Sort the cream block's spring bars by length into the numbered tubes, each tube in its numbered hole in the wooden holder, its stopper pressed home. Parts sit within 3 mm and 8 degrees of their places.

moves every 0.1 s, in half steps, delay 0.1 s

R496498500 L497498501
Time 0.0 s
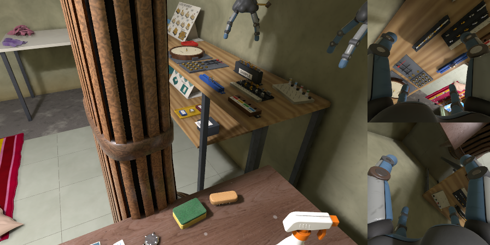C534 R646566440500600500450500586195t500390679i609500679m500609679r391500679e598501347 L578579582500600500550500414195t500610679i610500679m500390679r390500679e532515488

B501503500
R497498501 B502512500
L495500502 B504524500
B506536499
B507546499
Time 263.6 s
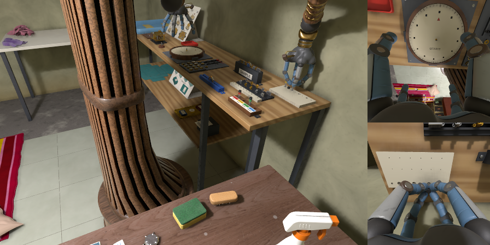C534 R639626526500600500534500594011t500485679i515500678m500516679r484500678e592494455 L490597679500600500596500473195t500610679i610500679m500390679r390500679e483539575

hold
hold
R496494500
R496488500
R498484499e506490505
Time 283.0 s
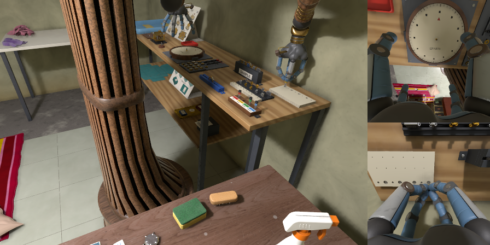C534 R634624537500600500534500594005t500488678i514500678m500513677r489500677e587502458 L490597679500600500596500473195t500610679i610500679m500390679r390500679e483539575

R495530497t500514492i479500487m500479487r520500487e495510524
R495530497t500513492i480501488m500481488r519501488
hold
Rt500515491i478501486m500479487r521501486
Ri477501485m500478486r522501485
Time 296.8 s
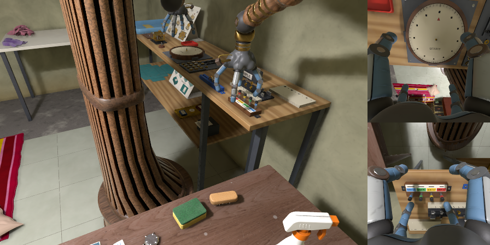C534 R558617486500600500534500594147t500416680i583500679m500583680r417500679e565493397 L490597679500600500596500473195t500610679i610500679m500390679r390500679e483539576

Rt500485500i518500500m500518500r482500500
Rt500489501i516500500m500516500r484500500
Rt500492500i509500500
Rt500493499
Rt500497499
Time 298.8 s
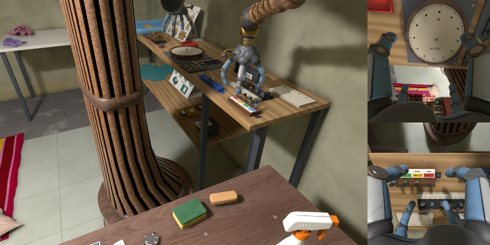C534 R566617503500600500534500594129t500422679i567500679m500571679r430500679e572499411 L490597678500600500596500473195t500610679i610500679m500390679r390500679e483539575

Rt500510500i488500500m500488500r512500500
Rt500512500i488500500m500487500r512500500
Rt500512500i488500500m500487500r513500500
Rt500512500i488500500m500487500r513500500
Rt500512500i488500500m500487500r513500500
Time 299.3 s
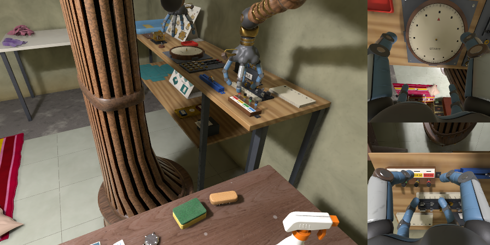C534 R566617504500600500534500594093t500439679i549500679m500552679r448500679e572499411 L490597679500600500596500473195t500610679i610500679m500390679r390500679e483539575

Rt500512500i487500500m500487500r513500500
Rt500512500i487500500m500487500r513500500
Rt500512500i487500500m500486500r513500500
Rt500512500i487500499m500486499r514500499
Rt500512500i494500499m500493499r507500499
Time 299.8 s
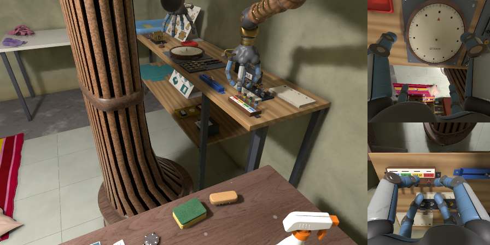C534 R566617504500600500534500594055t500458679i531500679m500533680r467500680e572499411 L490597679500600500596500473195t500610679i610500679m500390679r390500679e483539575

Rt500512500i495500499m500494499r507500499
Rt500512500i498500500
Rt500502499i494500498m500493498r507500498
Rt500507495i485500493m500484493r515500493
Rt500502499i499500499m500499499r501500499
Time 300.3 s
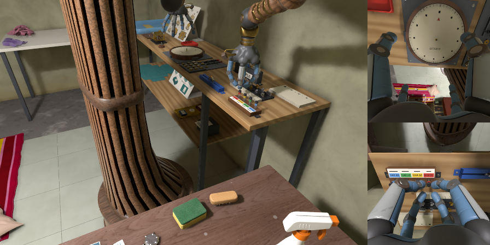C534 R566617504500600500534500594027t500475679i522500678m500522678r479500678e572499411 L490597679500600500596500473195t500610679i610500679m500390679r390500679e483539575

Rt500509497i493500496m500493496r507500496
Rt500513495i487500492m500487492r513500492
Rt500516491i479500486m500479486r521500486
Rt500494505i510500506m500510506r489500506
Ri512501507
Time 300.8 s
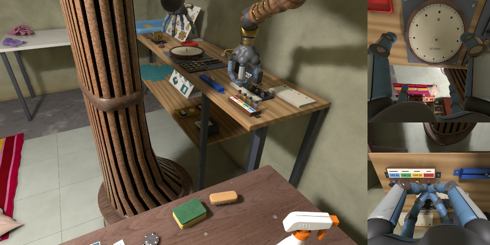C534 R566617504500600500534500594004t500487673i510499672m500510672r491499672e572499411 L490597679500600500596500473195t500610679i610500679m500390679r390500679e483539575

hold
Rt500497501m500505502
hold
hold
hold
R497508501
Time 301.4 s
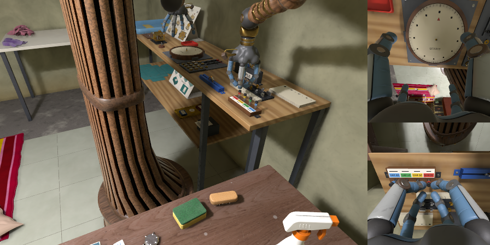C534 R566617504500600500534500594024t500478679i521500679m500522679r478500679e572499411 L490597679500600500596500473195t500610679i610500679m500390679r390500679e483539575

R497516501
R497522501e505506513
R498522499e503508512
R498522499
R496518500
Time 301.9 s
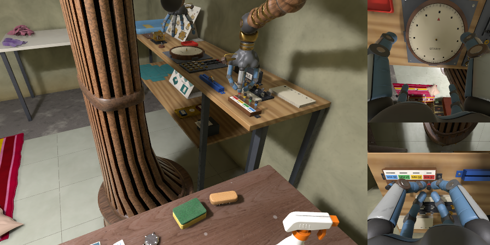C534 R567623503500600500534500594024t500478679i521500679m500522679r478500679e572500413 L490597679500600500596500473195t500610679i610500679m500390679r390500679e483539575

R496508500
R497502501
hold
R497498501
Rm500499500r500501500
R497502501t500503499i495500498m500495498r505500498
R497506501t500502500i499500500m500499500r502500500
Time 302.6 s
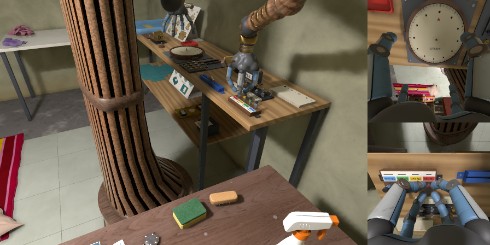C534 R566625504500600500534500594024t500478679i521500679m500522679r478500679e572502414 L490597679500600500596500473195t500610679i610500679m500390679r390500679e483539575

Rt500503499i496500498m500496498r504500498
Rt500501501i500500501m500499501r500500501
Rt500504501i497500501m500496501r503500501
Ri497500501
Rt500506500i495500500m500495500r505500500
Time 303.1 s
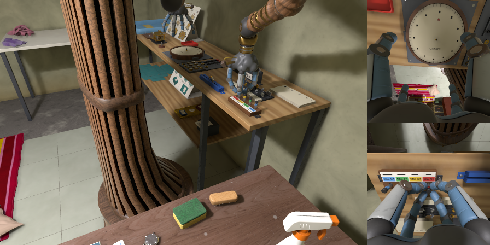C534 R566626504500600500534500594015t500483679i518500679m500517679r482500679e571503414 L490597679500600500596500473195t500610679i610500679m500390679r390500679e483539575

Rt500506500i495500500m500494500r506500500
Rt500501499i499500499m500499499r506500499
Rt500504497i495500497m500494496r504500497
Rt500507495i491500494m500490493r508500494
Rt500506497i492500496m499492496r506500496
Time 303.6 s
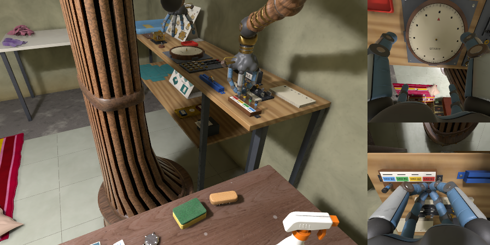C534 R566626504500600500534500594010t500485679i515500679m500515679r485500679e572502414 L490597679500600500596500473195t500610679i610500679m500390679r390500679e483539575

hold
hold
R498494499m500492496
R498488499
R497480501t500506497r507500496
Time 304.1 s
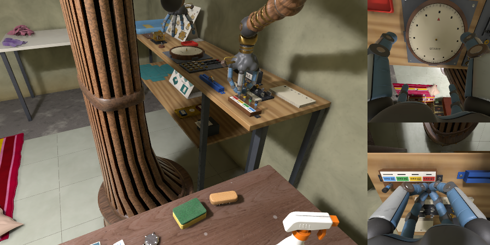C534 R567625504500600500534500594010t500486679i515500679m500515679r485500679e572502414 L490597679500600500596500473195t500610679i610500679m500390679r390500679e483539575

R494472499498498504500
R481474498500492520500m500491496
R468478498500484538500i492501496
R463478498502476547500
R462474500506470554500
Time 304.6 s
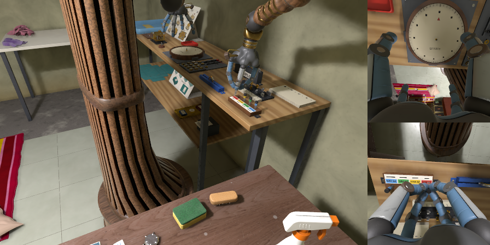C534 R561619503482598499525506597009t500486679i515500679m500515679r485500679e576497414 L490597679500600500596500473195t500610679i610500679m500390679r390500679e483539575

R462470500512464554500
R469472501521456545500
R473476501530448536500e495518511
R478478501533446533500e474544503
R480478500538446531500e455566497
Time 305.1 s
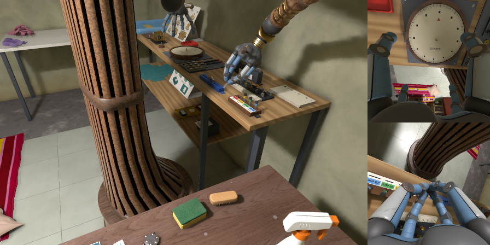C534 R552611503444583498483491598009t500486679i515500679m500515680r485500679e580494418 L490597679500600500596500473195t500610679i610500679m500390679r390500679e483539575

R480478500544444529500e452570499
R480478500548444529500e455566507
R482478500553446529500e471550515
R482476500556448531500e487532523
R484474501563450531500e482536525
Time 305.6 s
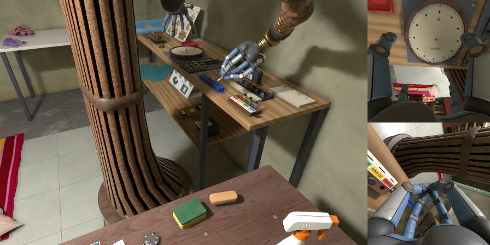C534 R547605503424565497449442563009t500486679i515500679m500515680r485500679e568510418 L490597679500600500596500473195t500610679i610500679m500390679r390500679e483539575

R484474501569452532500
R483472499571454533500
R485468499572460534500
R485464499571466538500
R487454500531484548500e490536550
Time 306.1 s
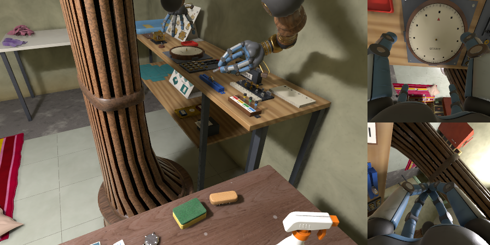C534 R543596502408539497461408490009t500486679i515500679m500515680r485500679e563519423 L490597679500600500596500473195t500610679i610500679m500390679r390500679e483539575

R487444500478502556500e501530558
R488454501436510543500m499491495r507499497e515508544
R495472502410510522500e526488530
R497488501400506506500e533478520
R496496498396504500500e537474515
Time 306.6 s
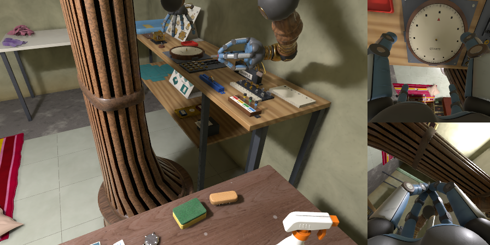C534 R541584503400504496495405531009t500486679i515500679m500515679r485500679e564523432 L490597679500600500596500473195t500610679i610500679m500390679r390500679e483539575

R496498498395504497500
R497498501394504495500e539466516
R497498501394504495500
R497498501396504496500e540464523
R500508500399506488500
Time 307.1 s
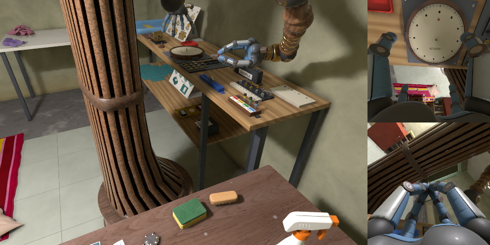C534 R541584502400503496495475597009t500486679i515500679m500515679r485500679e573514435 L490597679500600500596500473195t500610679i610500679m500390679r390500679e483539575

R504530500407510468500e544444505
R515556501429512445500e545430493
R542586500467510420500e541424479
R567604503494504404500e533424471
R584600504505502405500e529428476
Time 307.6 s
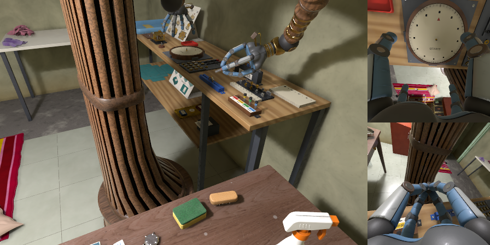C534 R548601502412547495513534593009t500486679i515500679m500515679r485500679e585498435 L490597679500600500596500473195t500610679i610500679m500390679r390500679e483539575

R589584504506500412500e524440487
R577562505505500432500e506474483
R557540507505500452500e489506477
R530520503502500472500e488512483
R506504501
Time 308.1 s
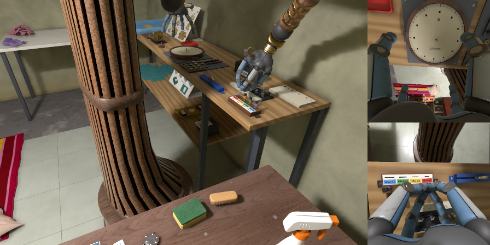C534 R570621504456590498530517594009t500486679i514500679m500515679r485500679e588488429 L490597679500600500596500473195t500610679i610500679m500390679r390500679e483539575

Ri493500496m501491495r507500496
hold
hold
R497502501502498501500t500505498i494500497m500492496r505500497e494514499
R500506500502496501500t500504498i495500497m500493496e486524496
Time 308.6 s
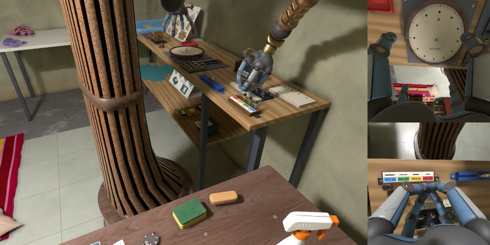C534 R571622504458591498530516594009t500486679i515500679m501514679r486500679e587488428 L490597679500600500596500473195t500610679i610500679m500390679r390500679e483539575

R500506500i495500498r504500498e486524496
R498504499501496498500m500494497e488520497
R497502501503498495500i496501498
R497500501501500489500t500504498
R491498500499500478500m499494497e492500483
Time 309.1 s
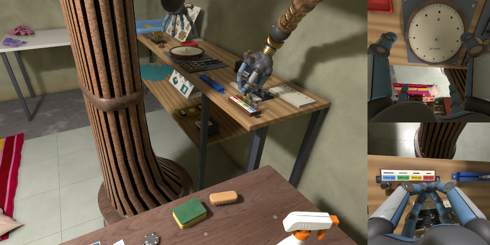C534 R571623504460592498528514595010t500485679i515499679m501515679r485500679e584493426 L490597679500600500596500473195t500610679i610500679m500390679r390500679e483539575

R482496500502498468500r503499498e479510468
R477496498501500465500e480508471
R478496499501500470500e489504486
R486496502501500483500r504500498e495502496
R490500502502500492500i496500498
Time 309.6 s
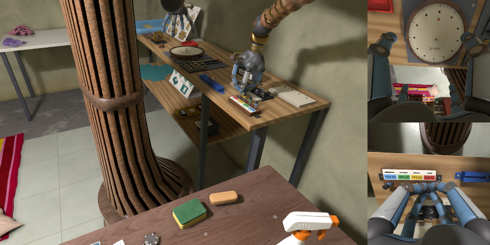C534 R568623503485599499530505595010t500485679i515500679m500515679r485500679e580494419 L490597678500600500596500473195t500610679i610500679m500390679r390500679e483539575

R492504498502500492500
R490506498502500490500
R492506498504500491500
R494508499503500493500
R496506500
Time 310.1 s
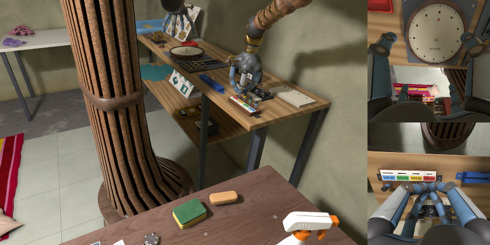C534 R567625503493600502530500595010t500485679i515500679m500515679r485500679e578495417 L490597679500600500596500473195t500610679i610500679m500390679r390500679e483539575

R497504501
hold
hold
R498500499
hold
